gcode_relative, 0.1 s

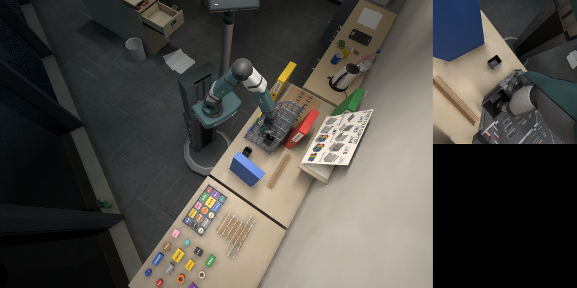R 416 226 1055, 63 33 -71, -64 -30 -71, 16, tips 16 45 122, 24 76 98, 4 77 104. Base. Camera 616 -417 2286, -28 24 -93, 59 81 3

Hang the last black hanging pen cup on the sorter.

G91 G1 X-0.4 Y-0.9 Z9.0 A0.0 B0.0 C0.0 S16.5
